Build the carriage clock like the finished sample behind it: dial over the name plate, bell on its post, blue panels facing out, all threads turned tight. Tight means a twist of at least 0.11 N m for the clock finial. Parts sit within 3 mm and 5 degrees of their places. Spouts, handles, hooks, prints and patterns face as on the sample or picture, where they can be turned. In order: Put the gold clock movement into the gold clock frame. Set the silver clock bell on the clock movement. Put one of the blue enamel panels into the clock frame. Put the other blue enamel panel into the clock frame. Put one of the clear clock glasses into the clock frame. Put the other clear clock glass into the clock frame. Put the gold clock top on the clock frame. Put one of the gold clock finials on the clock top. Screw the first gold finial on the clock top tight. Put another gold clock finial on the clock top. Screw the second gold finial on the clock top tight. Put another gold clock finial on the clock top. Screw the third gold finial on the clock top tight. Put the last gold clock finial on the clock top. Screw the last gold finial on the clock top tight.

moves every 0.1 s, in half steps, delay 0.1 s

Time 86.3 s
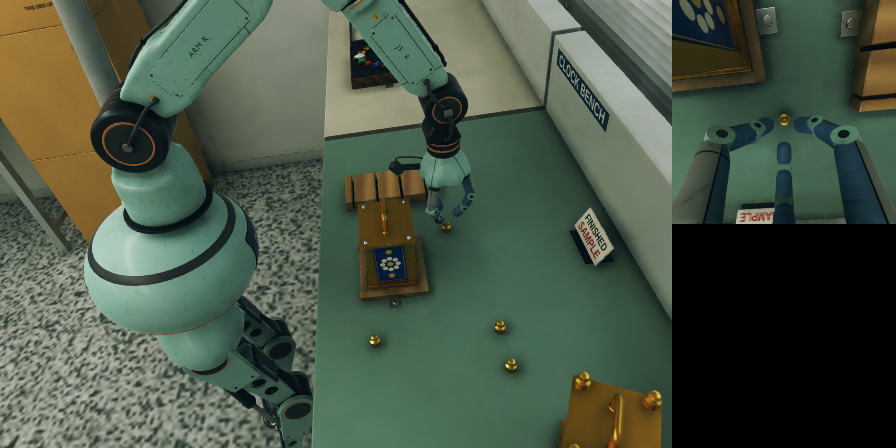C543 R526678436500600500559500580028t500478647i519511646m481511647e476546432

R503536501
R502532499
R500524500
R500514500
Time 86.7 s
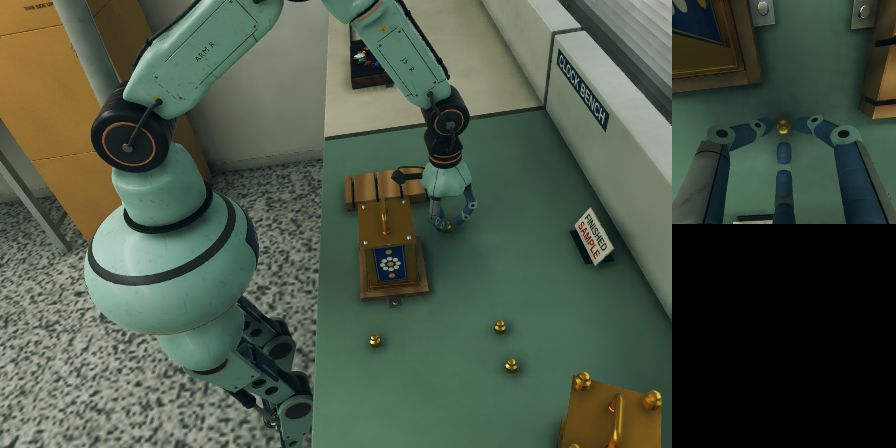C543 R527685436500600500559500580028t500478647i519511646m481511647e479551432

hold
hold
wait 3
Rt500506500i496498500m505497500
hold
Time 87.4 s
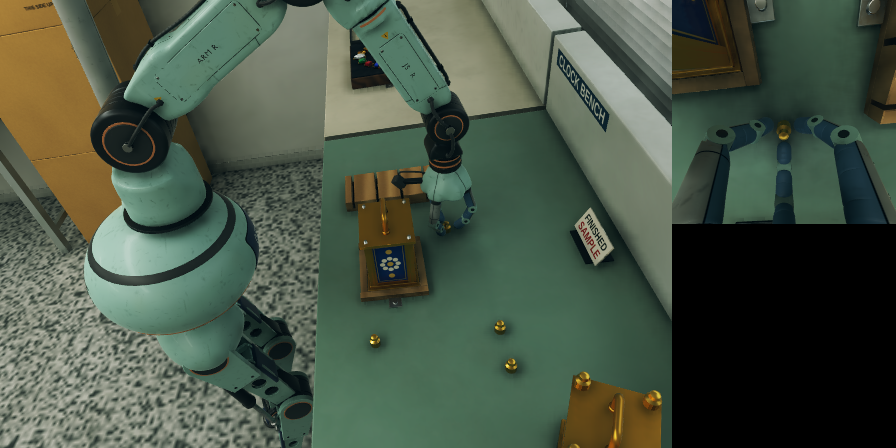C543 R527686436500600500559500580027t500479647i519511647m482511647e479551432

Rt500506500i496498500
Rt500506500i496498500m505497500
Rt500505500i496498500m505497500
Rt500506500i496498500m505497500
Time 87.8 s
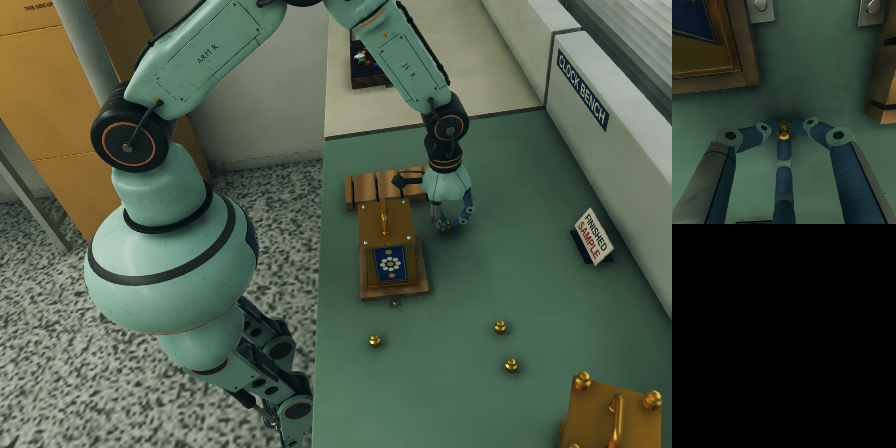C543 R527686436500600500559500580013t500487647i514508647m487507647e479551432

Rt500502500i495497500m501499500
Rt500503498i497498498m504498497
Rt500506497i493496496m508495495
Rt500506496
R500494500i493496496
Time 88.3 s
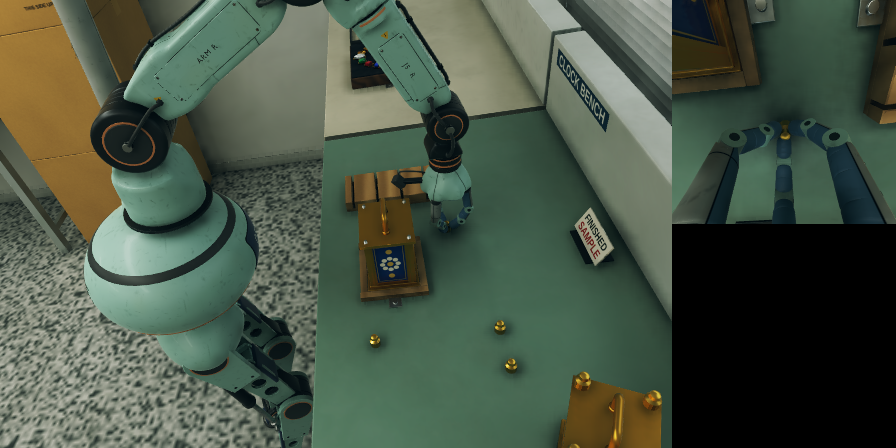C543 R527686436500600500559500580009t500489647i512507647m489506646e479551432

R500480500t500506497m507496496
R497454499500494500500i493496496
R494428497500482500500
R484412493501460502500
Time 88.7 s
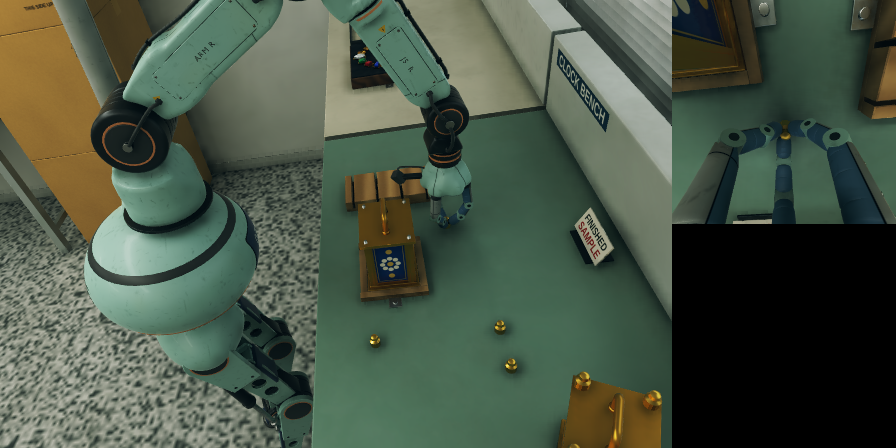C543 R527679436500600500557500582009t500489646i512507646m490506646e475545432

R476406486501434502500
R469414483501420502500t500507497i491495495m509496496
R468428484500414500500i490494494m510495495
R469442486500412500500t500508496i489494494
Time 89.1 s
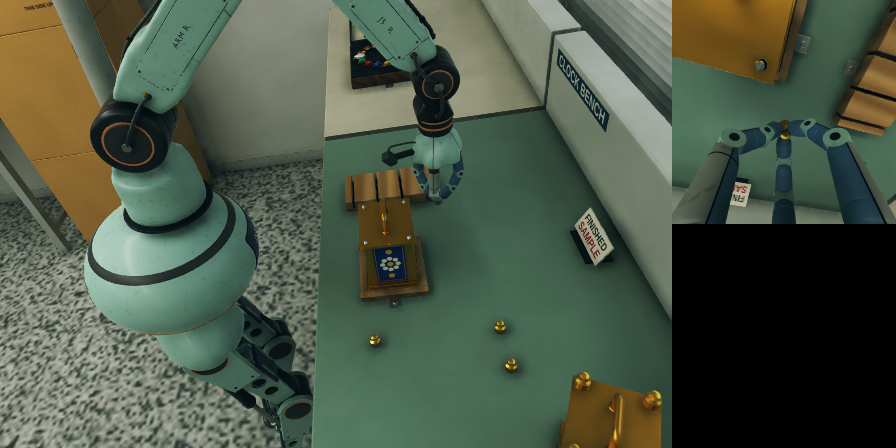C543 R521660433500600500510500599008t500489646i512507646m490506646e463531430

R469448486501412502500
R468454484501410502500
R468462484500412500500
R468466484500412500500
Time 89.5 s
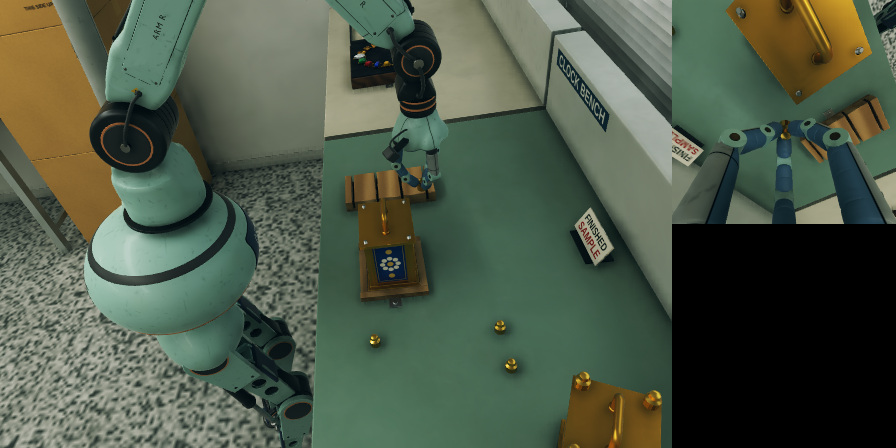C543 R514650430500600501447500585008t500489646i512507646m490506646e453523428

R468472484501410502500
R470482485501418502500
R477498488500434500500
R484508493500456500500
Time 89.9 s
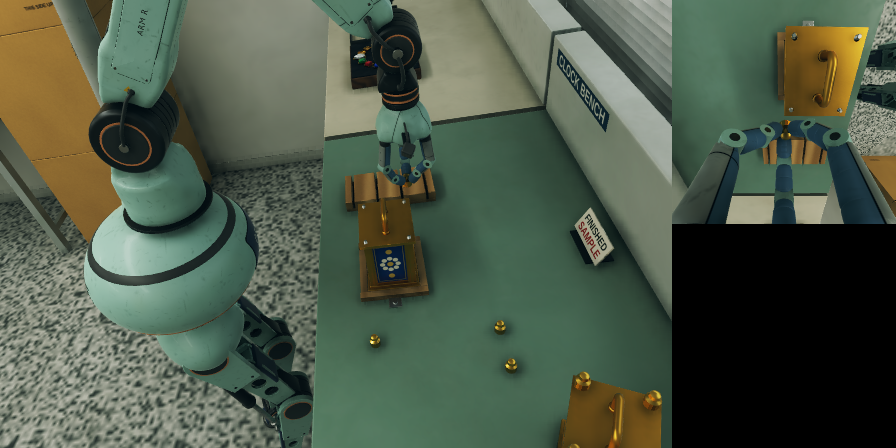C543 R508645426500600501408500539008t500489646i512507646m490506646e447519426

R492512498
R500510500500496500500t500506497i491495495m508496496
R500504500t500505498i492496496m507497497
hold
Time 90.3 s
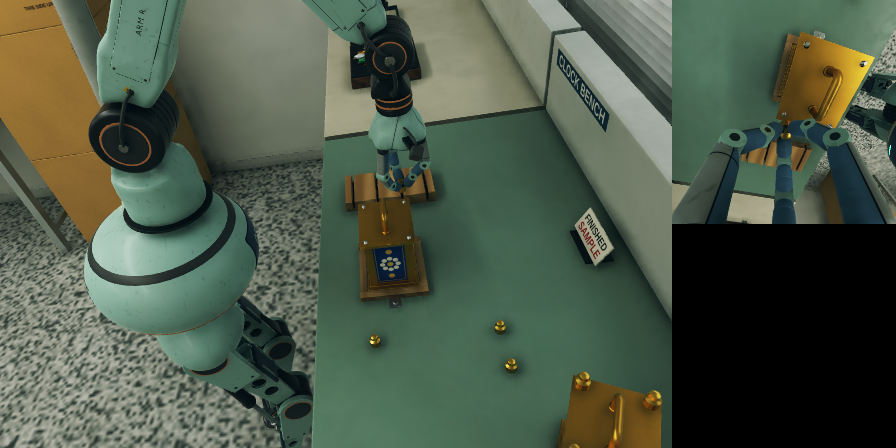C543 R506647426500600501403500525008t500489646i512507646m490506646e448520426

hold
hold
hold
R502512499
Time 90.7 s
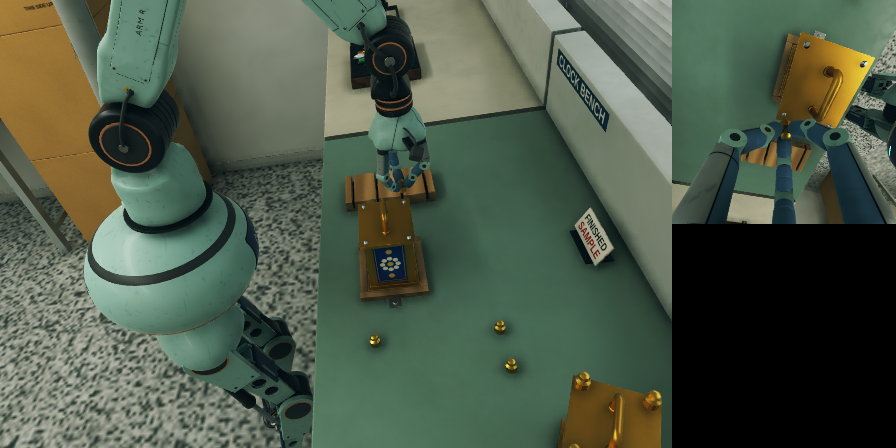C543 R506647426500600501403500525008t500489646i512507646m490506646e448520426

R503524501498500501500
R503526501
R500522500
R499516498
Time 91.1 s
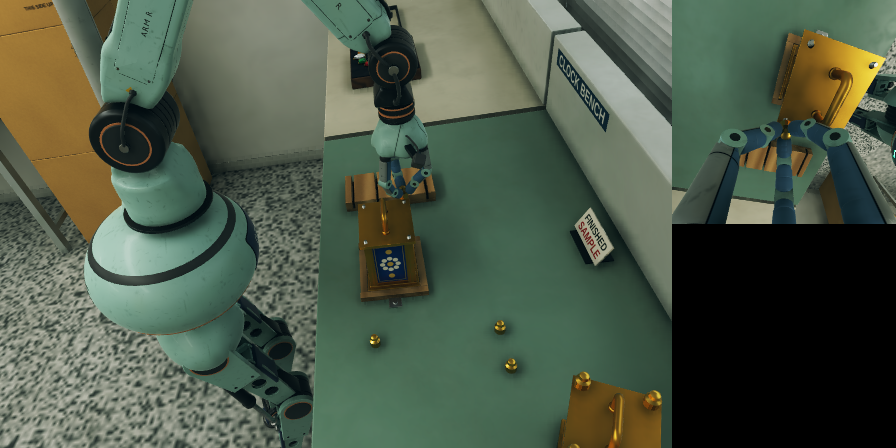C543 R506652426499600500403500525008t500489646i512507646m490506646e451522426

R500510500
R502504499
R501502497
R501502497t500506497i492495495
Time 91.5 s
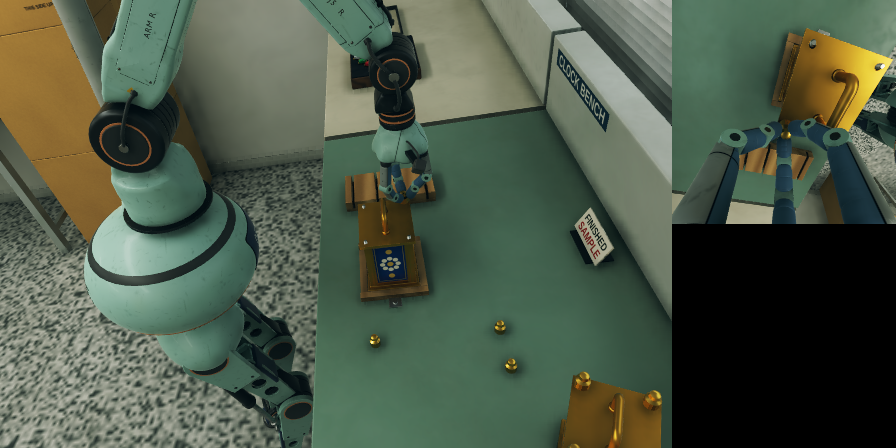C543 R506653425500600500403500525008t500489646i512507646m490506647e453523426

R500504500
hold
Rt500506497i491494495m508497496
Rt500507496i489493494m509496495
Rm510496495
hold
Rm509496495
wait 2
R500502500499544498500t500510495i485491491m513494493
R500502500499586498500t500511494i484490490m514493492
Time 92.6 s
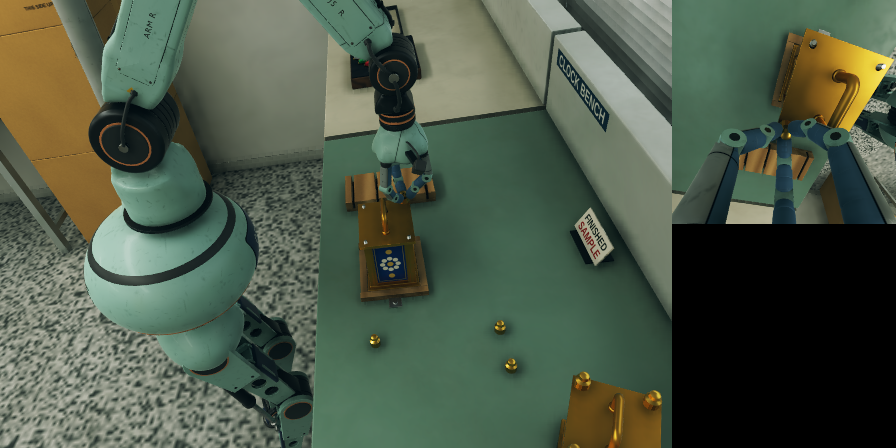C543 R507653425500600500407500536008t500490646i513507646m491506646e453523426

R498502501500604500500
R498502501500606500500i483491490
R498502501498606501500
R498504501498606501500
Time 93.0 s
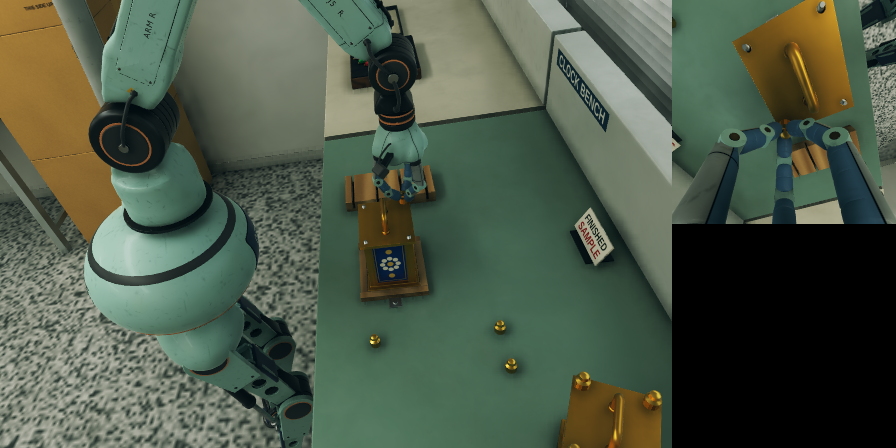C543 R507653425500600500458500591006t500489646i511505645m491505646e453523426

R498504501500608500500t501513493i485493491
R499504503499608498500
R499504503499604498500
R499504503500606500500
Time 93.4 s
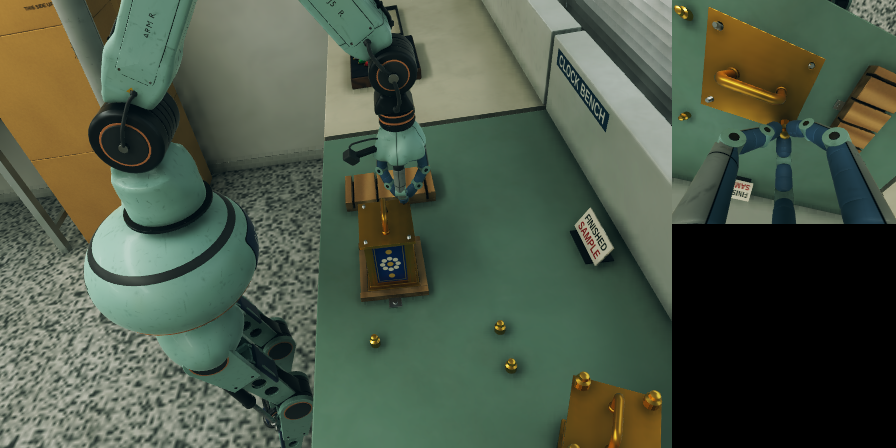C543 R506653425500600500535500594006t500489646i511505645m492504645e453523426

R500504504500606500500
R500504504500608500500i485494492m512495494
R500504504500606500500
R500504504500606500500
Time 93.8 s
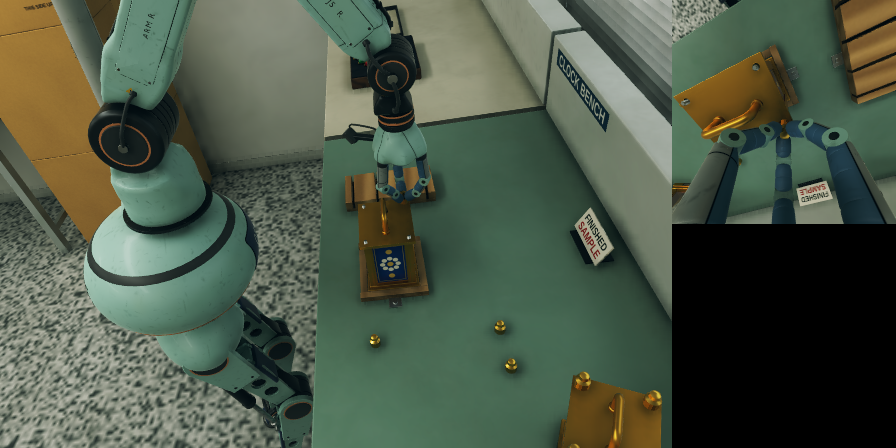C543 R506653425500600500591500541006t500489646i511505645m491504645e452523426

R501504506498604501500
R503504505500604500500
R503504505500604500500
R503504505500608500500
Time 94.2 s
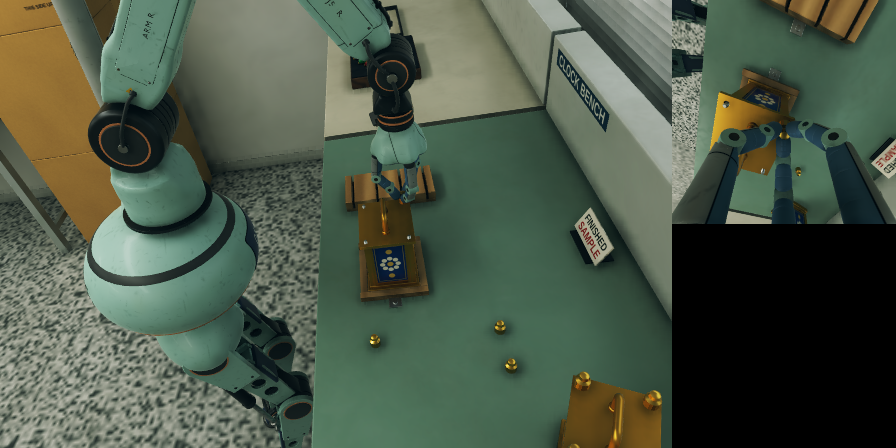C543 R506653425500600500594500465006t500489646i510505645m491504646e452523426

R505504504500604500500m515492491
R505504504499604498500
R505504504499606498500
R506504503500608500500
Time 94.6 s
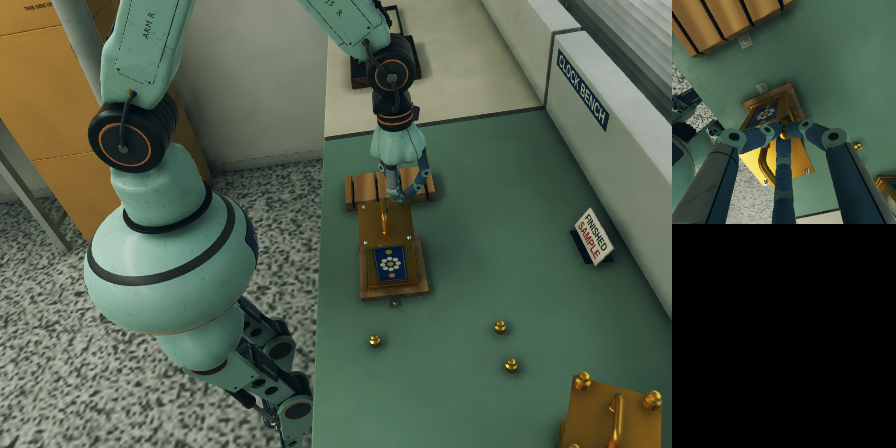C543 R506653425500600499543499410006t500489646i510505645m491505646e452523426

R505504501502606499500
R505504501501606497500
R505504501499606498500
R505504501499606498500
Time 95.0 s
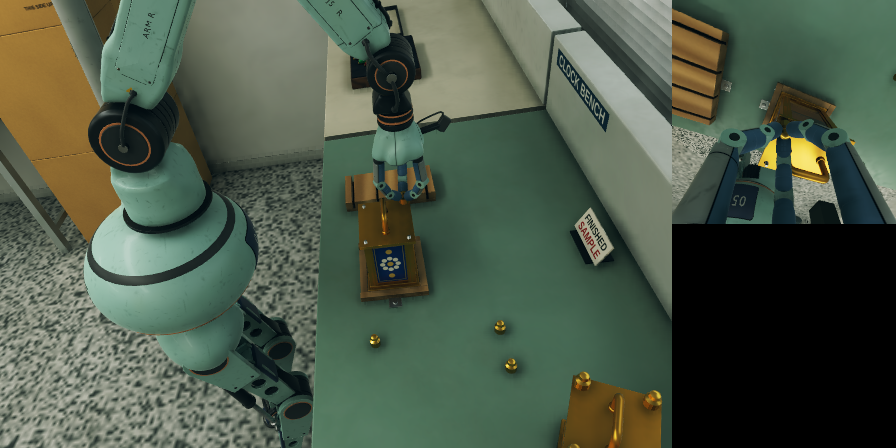C543 R506653425500600500466499406006t500489646i510506645m491505646e453523426

R504506500499606498500
R504506500500608500500
R504506500500606500500
R502506499499600498500
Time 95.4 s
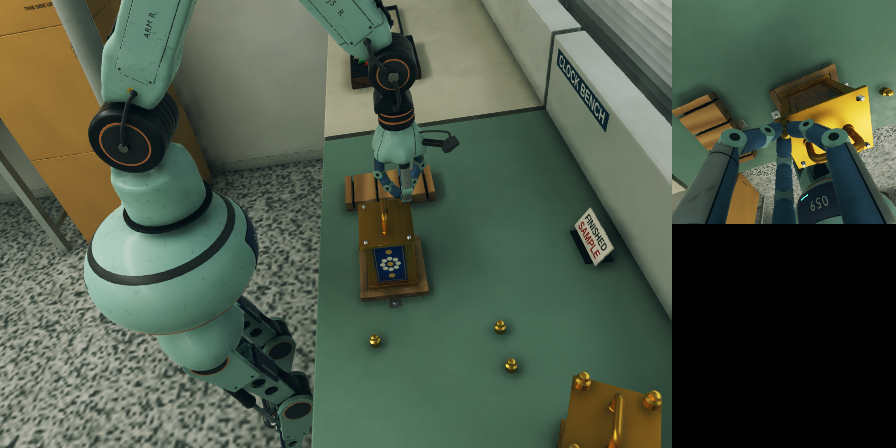C543 R506653425499600500410499457006t500490646i511506645m491505646e453523426

R502506499499562498500
hold
R502504499502504499500
hold
